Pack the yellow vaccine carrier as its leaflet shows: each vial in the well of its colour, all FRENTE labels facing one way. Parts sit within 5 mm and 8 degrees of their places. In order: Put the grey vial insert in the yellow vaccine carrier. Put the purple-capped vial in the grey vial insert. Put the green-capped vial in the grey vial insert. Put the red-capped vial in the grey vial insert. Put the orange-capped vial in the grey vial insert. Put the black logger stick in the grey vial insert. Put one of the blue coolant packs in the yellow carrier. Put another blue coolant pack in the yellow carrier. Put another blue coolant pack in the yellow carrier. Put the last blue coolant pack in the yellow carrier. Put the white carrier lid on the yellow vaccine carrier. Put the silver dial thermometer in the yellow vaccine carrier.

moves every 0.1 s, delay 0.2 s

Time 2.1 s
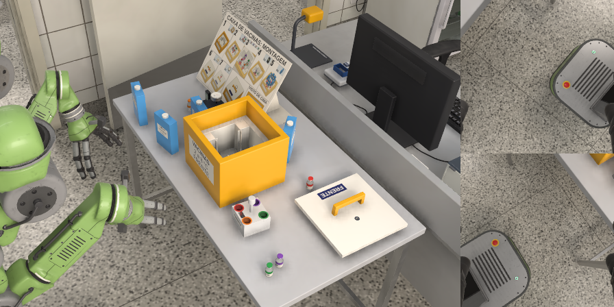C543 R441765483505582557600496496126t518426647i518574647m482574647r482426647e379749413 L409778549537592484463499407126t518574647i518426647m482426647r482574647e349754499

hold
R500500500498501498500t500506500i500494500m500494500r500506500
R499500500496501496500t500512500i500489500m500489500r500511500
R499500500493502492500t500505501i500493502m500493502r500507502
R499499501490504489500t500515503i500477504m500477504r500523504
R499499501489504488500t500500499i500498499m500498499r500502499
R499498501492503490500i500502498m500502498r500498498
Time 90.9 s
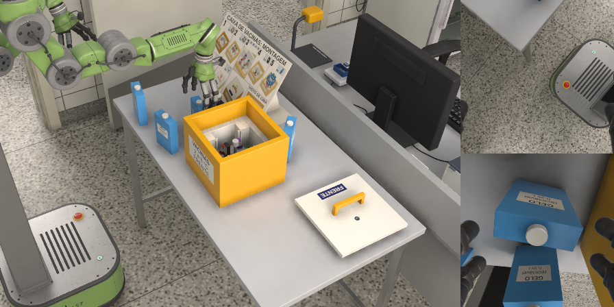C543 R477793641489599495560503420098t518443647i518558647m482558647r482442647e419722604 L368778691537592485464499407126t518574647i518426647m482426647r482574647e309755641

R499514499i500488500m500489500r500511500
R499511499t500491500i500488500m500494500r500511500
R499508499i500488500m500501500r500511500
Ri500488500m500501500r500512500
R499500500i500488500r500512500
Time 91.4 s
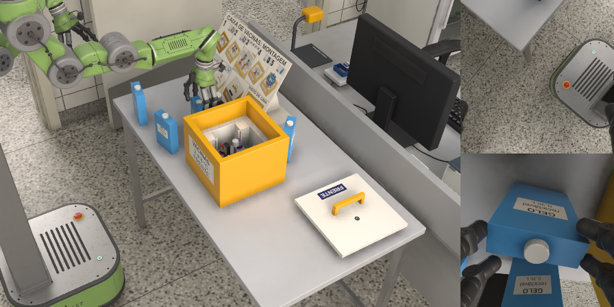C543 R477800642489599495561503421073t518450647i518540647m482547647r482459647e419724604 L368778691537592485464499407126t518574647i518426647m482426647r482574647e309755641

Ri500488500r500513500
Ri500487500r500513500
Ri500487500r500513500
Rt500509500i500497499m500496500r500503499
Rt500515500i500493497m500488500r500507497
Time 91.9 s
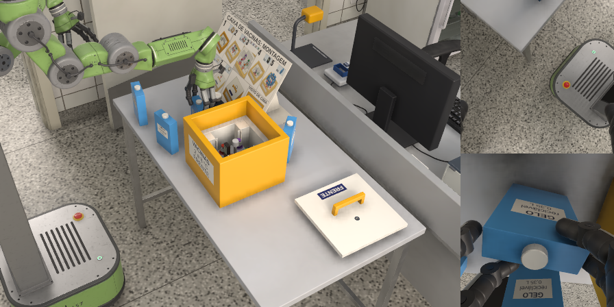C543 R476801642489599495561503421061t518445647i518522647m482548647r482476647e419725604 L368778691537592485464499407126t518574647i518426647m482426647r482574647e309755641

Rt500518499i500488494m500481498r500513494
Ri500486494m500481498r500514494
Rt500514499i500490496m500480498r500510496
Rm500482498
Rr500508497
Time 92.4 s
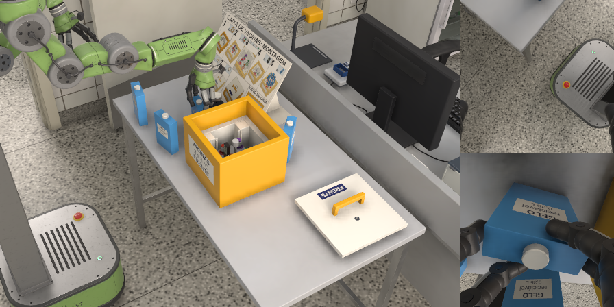C543 R476801642489599495561503421047t519452647i518515645m482546647r482484645e419725604 L368778691537592485464499407126t518574647i518426647m482426647r482574647e309755641

hold
R499497499
R499491499e500500500
R500483500e499499500
R500469500e499494499
R499456498
R500446497501500499500t499513499i500492497r500507498
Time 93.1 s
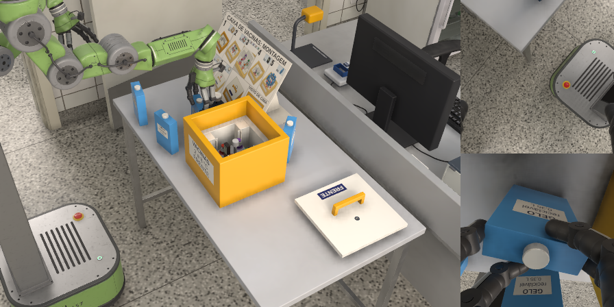C543 R477798642489599495561503421046t519452647i518515645m482546647r482485645e419725604 L368778691537592485464499407126t518574647i518426647m482426647r482574647e309755641

R500443495502500497500
R500444492506500490500
R499444488510500483500
R499444484512499479500e466510473
R498497499500500500500e501499501
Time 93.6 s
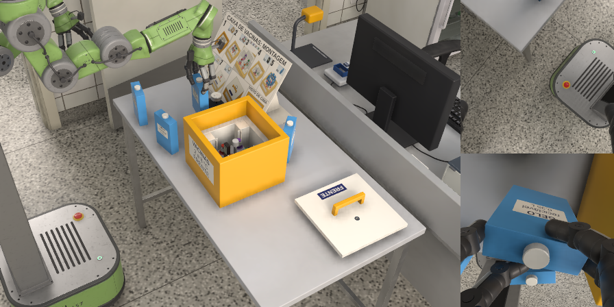C543 R477774640496600499561502421046t519453646i518515645m482546647r482485645e414717600 L368778691537592485464499407126t518574647i518426647m482426647r482574647e309755641

Ri501493498r501506498
hold
Ri501494498m501482498r501504499
hold
hold
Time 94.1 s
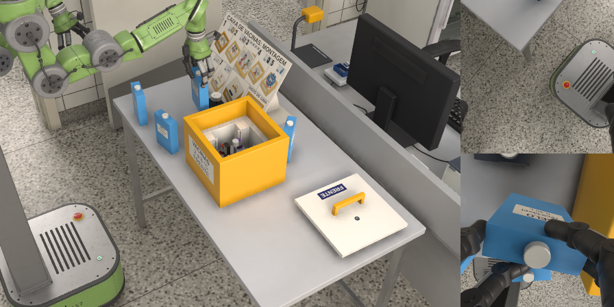C543 R477768639503600503561501421045t519453646i518514645m482546647r482486645e410718597 L368778691537592485464499407126t518574647i518426647m482426647r482574647e309755641

R497492497 L501497500501500500500
R499485498501500499500 L509495504503501500500e503500511
R501472496504500494500 L518491509509504499500e502502514
R501460491508500487500 L525488513517509497500
R501453480508499486500e482510482 L528486513523513496500e501506509
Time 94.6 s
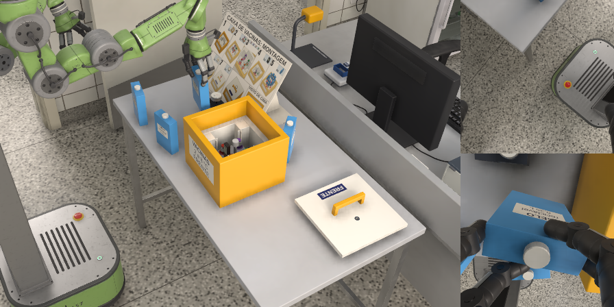C543 R477766638504600504561501421045t519453646i518514645m482546647r482486645e410717597 L370777691536592486463501407126t518574647i518426647m482426647r482574647e309755643

R503453468505498490500 L528484512525517495500
R507462457501497496500 L529484513526518496500
R512473450498497499500 L535482517528517497500
R515485446497497501500i501495499m501482498r501504499 L541481520524516499500
R515493444497497501500 L545479522518517501500
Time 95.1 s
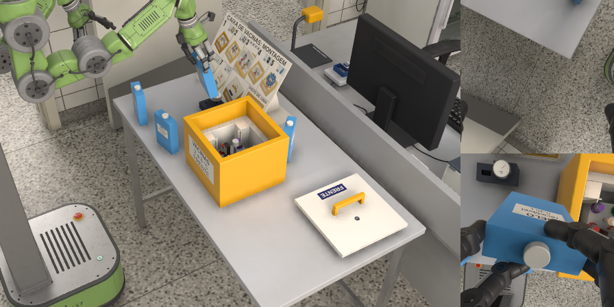C543 R479745627521597514563497423045t519453646i518514645m482546647r482486645e404717589 L384771699542590511444535425126t518574647i518426647m482426647r482574647e310757650

R514500443497497501500 L545478523514518502500
R512505444497497501500 L544478523513519502500
R511512445497497504500 L542479523513518502500
R511520449498497507500 L539479521513516501500
R510530459499498511500 L532483517510510500500
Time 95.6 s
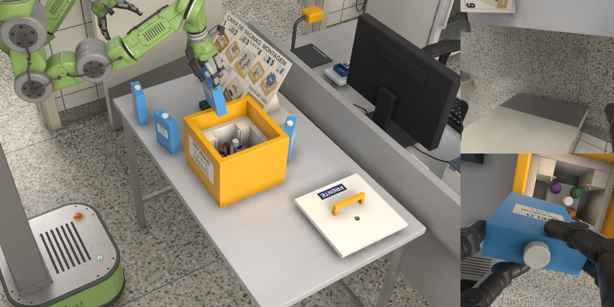C543 R487743599518598510568495426045t519453646i518514645m482546647r482486645e407715579 L407760710547585525425553460126t518574647i518426647m482426647r482574647e327756662

R508539471500499516500e531502491 L523488513506505500500
R504538484500499515500e526502495 L513494508
R501528494 L504497504
R498515500 Le503505502
hold
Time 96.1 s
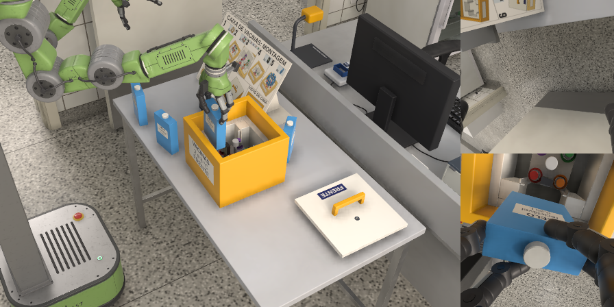C543 R491760580496599510570510429045t519453646i518514645m482546647r482486645e418715573 L423753717550582529419556480126t518574647i518426647m482426647r482574647e341752670

hold
hold
hold
hold
hold
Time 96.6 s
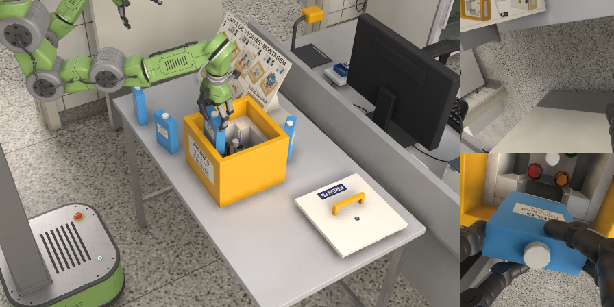C543 R491764580496599510570510429045t519453646i518514645m482546647r482486645e418717573 L423753718550581530420557480126t518574647i518426647m482426647r482574647e341753670

R499497501
R498497502
hold
hold
hold
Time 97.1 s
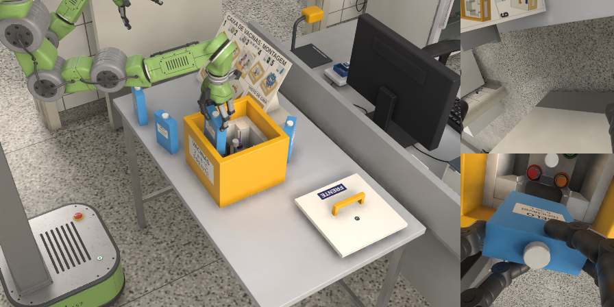C543 R491764580496599510570510429045t519453646i518514645m482546647r482486645e418717573 L423753718550581529420556480126t518574647i518426647m482426647r482574647e341753670

R499498500501500498500
R499498500501499496500
R499498500501498495500
R498499500501498496500
R499501500501499497500
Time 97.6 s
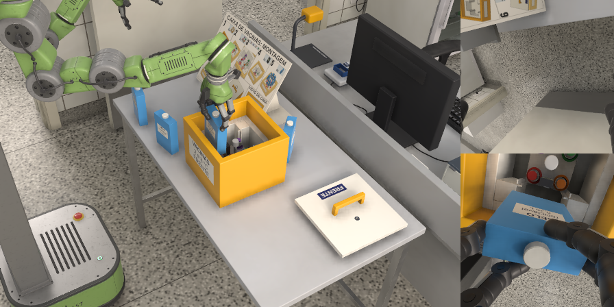C543 R492764580498599510570509429045t519453646i518514645m482546647r482486645e417718573 L423753718550581529420556480126t518574647i518426647m482426647r482574647e341753670

R499503500
R499503500
R498503500
R497502497
R496502494
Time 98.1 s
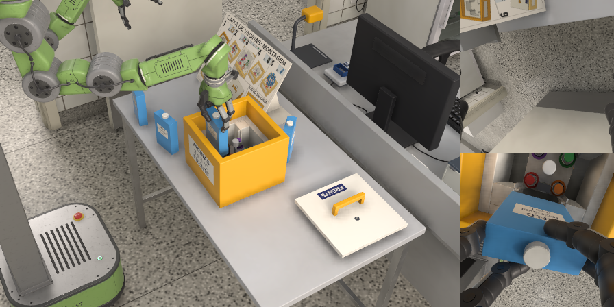C543 R492766580502599511572507431045t519453646i518514645m482546647r482486645e415721572 L423753718550581529420556480126t518574647i518426647m482426647r482574647e341753670

R497502495
R498503499
R499505503499500500500
R500508506497500500500
R500511509494500501500
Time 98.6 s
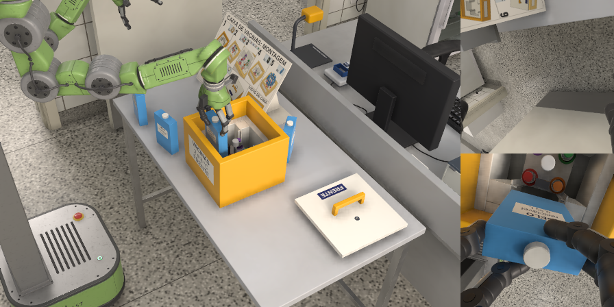C543 R491768579502599512572507431045t519452646i518514645m482546647r482486645e414723572 L423753718550581529420556480126t518574647i518426647m482426647r482574647e341753670

R500513510493500501500
R500517511492500501500
R500520510493499501500
R500522506494499503500
R499523503495500506500
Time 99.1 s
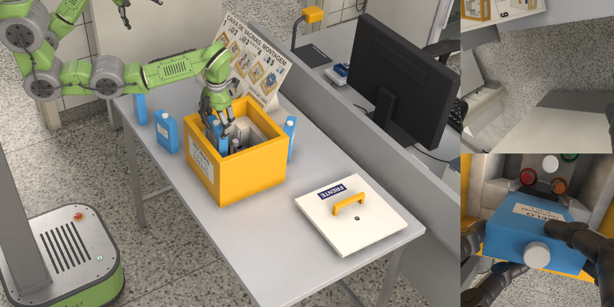C543 R492776583500600502572502430045t519453646i518514645m482546647r482486645e416725576 L423753718550581529420556480126t518574647i518426647m482426647r482574647e341753670

R500523501495500507500
R499522501496500507500
R499519500496500506500i501496499m501482498r501505498
R498515500497500504500
R498510500498500502500
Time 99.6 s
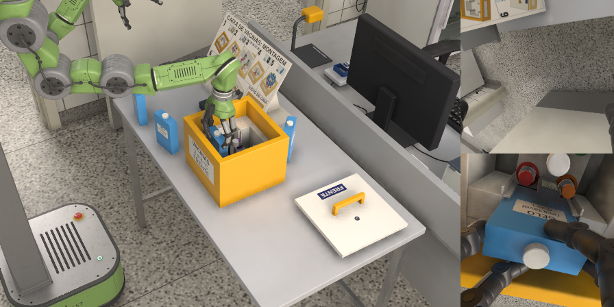C543 R493788584490599493572503431045t519452646i518513645m482546647r482485646e422727579 L423753718550581529420556480126t518574647i518426647m482426647r482574647e341753670

R497507499
R497504499
R497502499
R497500499
hold
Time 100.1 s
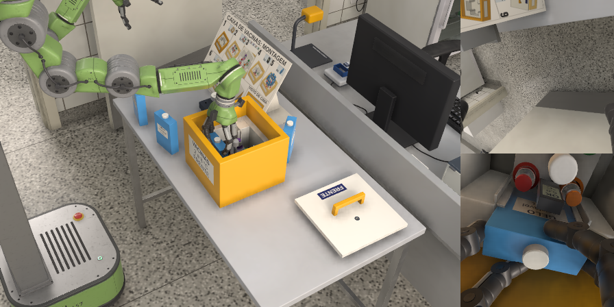C543 R493794585486599491572503431045t519452646i518513645m482546647r482485646e425728580 L423753718550581529420556480126t518574647i518426647m482426647r482574647e341753670

hold
hold
Rt500492499i500503499m500506499r500497499
Rt500490499m500507500
Rt500490499
Ri500503500r500497500
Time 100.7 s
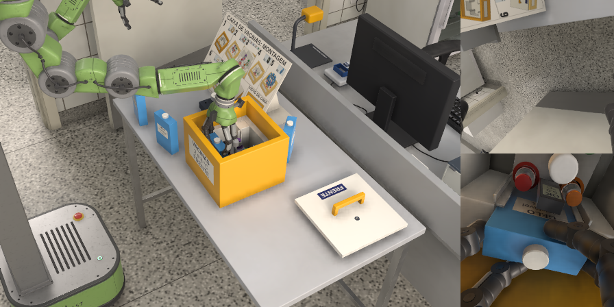C543 R493795584486599491572503431046t519451646i518513644m482546646r482484646e424728580 L423753718550581529420556480126t518574647i518426647m482426647r482574647e341753670

Rt500500501i500504501m500501500r500496500
Rt500503501i500505501m500499500r500496500
hold
R499500500t500502500i500505501r500497501
Ri500505501m500499500
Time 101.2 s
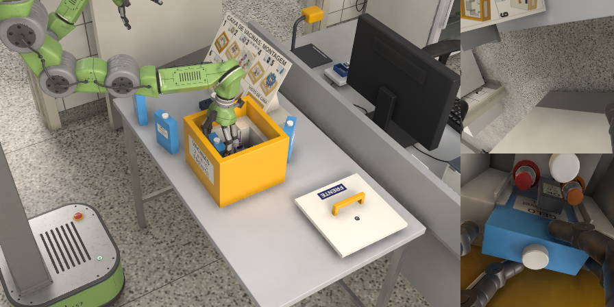C543 R492795584486598490572504431058t519443646i518518644m482552647r482479645e425727580 L423753718550581529420556480126t518574647i518426647m482426647r482574647e341753670

Rt500501500i500502501
Rt500501500i500500501m500500501
Ri500498501m500501500
Rt500501500r500499500
Ri500499501
R498499499
R497499499
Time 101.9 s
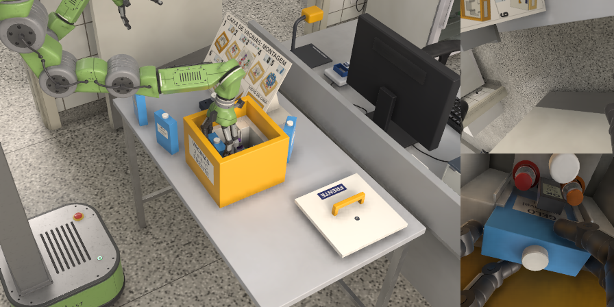C543 R493795584486598490572504431059t519446646i518521646m482552647r482476646e425727580 L423753718550581529420556480126t518574647i518426647m482426647r482574647e341753670

hold
R498499500
hold
Ri500499500
R498494500t499507500i500529499m500494500r500478500
R498486500t499502500i500540497m500499500r500472500
R497474501t500495500i500543496m500506500r500470500
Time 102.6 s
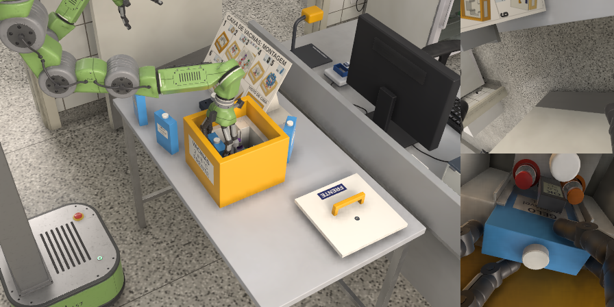C543 R492795584486598490572504431059t519447646i518522647m482552647r482475646e425728580 L423753718550581529420556480126t518574647i518426647m482426647r482574647e341753670

R495462502t500491500i500519498m500509500r500474498e499486501
R487456509501495500500i500503501r500477497 Le501502501
R475457520502488501500r500479497
R465468530504479501500i500496502r500490499
R464481536505472500500r500504501
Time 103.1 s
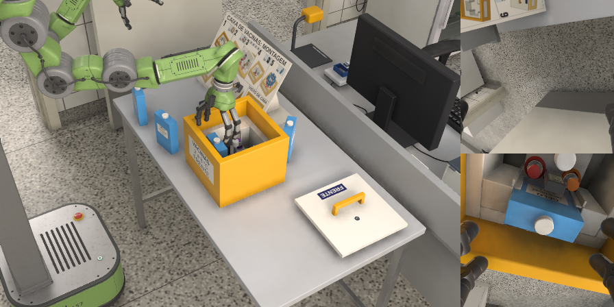C543 R490779587487599490575504433104t518441646i518561645m482558647r482439646e422723580 L424753718550581529420556480126t518574647i518426647m482426647r482574647e341753670

R465494536506467500500r500508501
R467501535505465501500r500507501
R468504534505465501500
R467505533505465500500
R466506533505465499500t500501500
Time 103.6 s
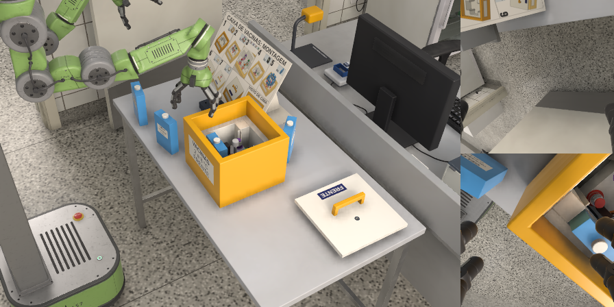C543 R473773604492599493598506480102t518441646i518559647m482558647r482440646e407724584 L423753718550581529420556480126t518574647i518426647m482426647r482574647e341753671

R467506532504465499500
R467507532503465499500
R468507533503465498500
R468507532503465498500
R468506532502465498500
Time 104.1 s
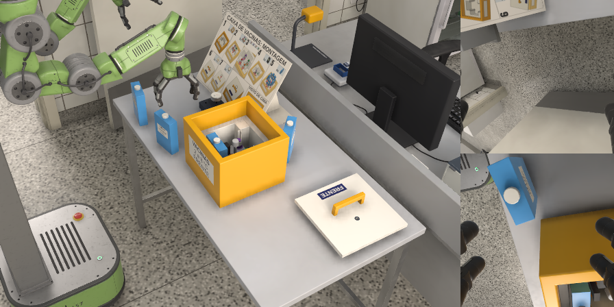C543 R457776622499600496591503541101t518442646i518558647m482558647r482441647e394731586 L423753718550581529420556480126t518574647i518426647m482426647r482574647e341753670

R468507531502466498500
R468507531502466497500
R468506532501465497500
R468506532500465496500
R467507533500466496500e491514507 Le501499500
